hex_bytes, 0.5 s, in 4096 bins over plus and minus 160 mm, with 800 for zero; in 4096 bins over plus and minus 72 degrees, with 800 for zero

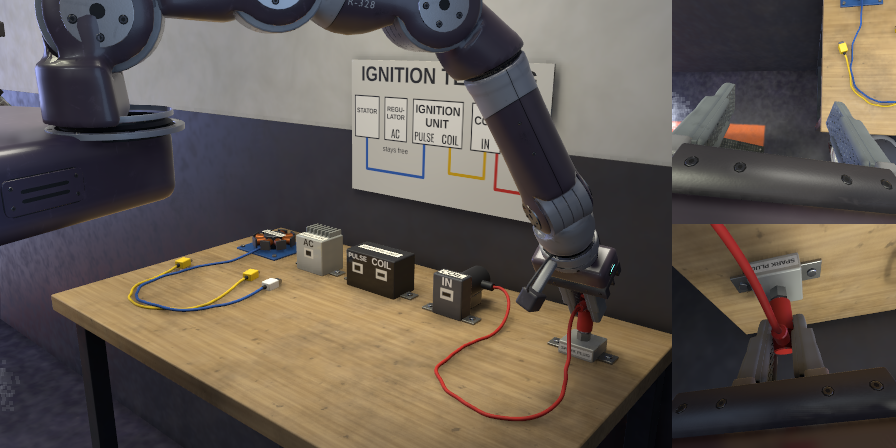R 346 368 838, 40 80 45, -74 -1 68, 20. L -550 137 1117, 34 73 59, 64 28 -71, 94. Base. Camera 437, 0 28 96, 100 1 0

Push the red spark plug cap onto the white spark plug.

8077FE7E67FD803802AD07F67FD7F7800800800000800800800
